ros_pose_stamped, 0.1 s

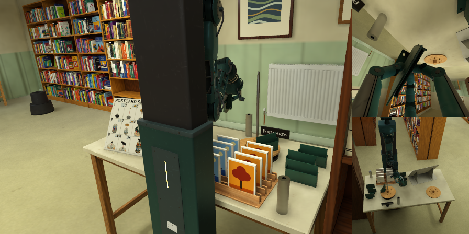R 432 123 971, 40 51 -76, -57 79 23, 16, tips 0 -23 153, 11 7 150, -11 6 151. Base. Camera -695 -528 1333, 70 63 -32, 64 -76 -8
pose: {position: {x: 0.4317, y: 0.1235, z: 0.9711}, orientation: {x: -0.255, y: 0.903, z: 0.204, w: 0.279}}
gripper: {position: 0.0163}
thumb: {thumb_x: 0.0000, thumb_y: -0.0234, thumb_z: 0.1526}
index: {index_x: 0.0114, index_y: 0.0066, index_z: 0.1502}
middle: {middle_x: -0.0111, middle_y: 0.0064, middle_z: 0.1512}
base: {forward: 0.0000, left: 0.0000, turn_left: 0.000}

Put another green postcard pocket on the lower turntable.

pose: {position: {x: 0.4051, y: 0.0950, z: 0.9279}, orientation: {x: -0.342, y: 0.912, z: 0.123, w: 0.189}}
gripper: {position: 0.0017}
thumb: {thumb_x: 0.0000, thumb_y: -0.0024, thumb_z: 0.1426}
index: {index_x: 0.0064, index_y: -0.0064, index_z: 0.1451}
middle: {middle_x: -0.0051, middle_y: -0.0066, middle_z: 0.1459}
base: {forward: 0.0001, left: 0.0000, turn_left: 0.001}
